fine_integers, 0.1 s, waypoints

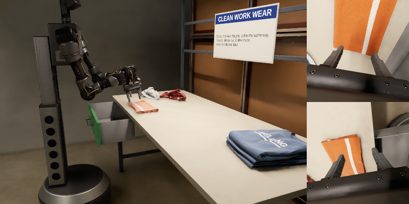R 494 -165 928, 20 4 -98, -97 -17 -20, 70. L 532 78 906, 12 2 -99, -98 -17 -12, 72. Base. Camera 295 -1889 1340, 19 95 -24, 98 -19 -1
49404,-16472,92794,-22764,19188,-1935,6956,53217,7799,90650,-23336,19650,-1213,7196,0,0,0

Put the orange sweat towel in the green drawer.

50532,-16237,92185,-22765,19187,-1936,7356,53321,7858,90238,-23328,19628,-1218,7496,-36,1,-1
